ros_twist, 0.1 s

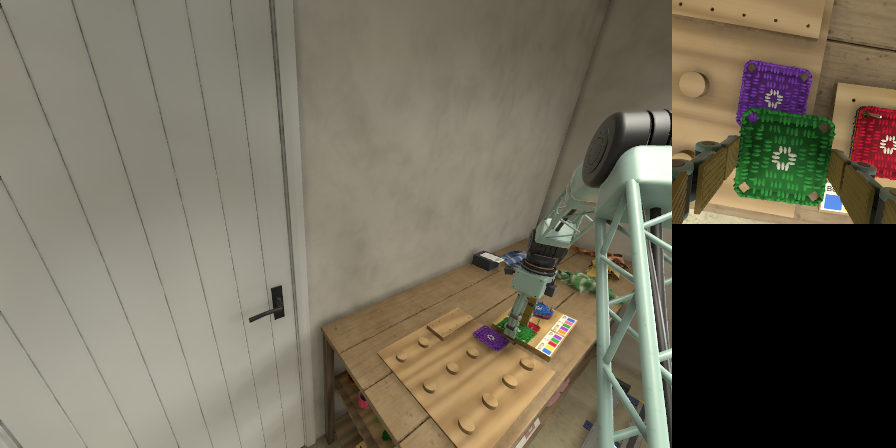R 737 -475 127, -2 2 -100, 53 -85 -2, 98. Base. Camera 73 210 776, 94 0 -34, 0 -100 0

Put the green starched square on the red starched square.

twist: {linear: {x: 0.147, y: -0.181, z: 0.002}, angular: {x: 0.00, y: 0.00, z: 0.00}}
gripper: {position: 0.093}
cmd_vel: {linear: {x: 0.000, y: 0.000}, angular: {z: 0.00}}
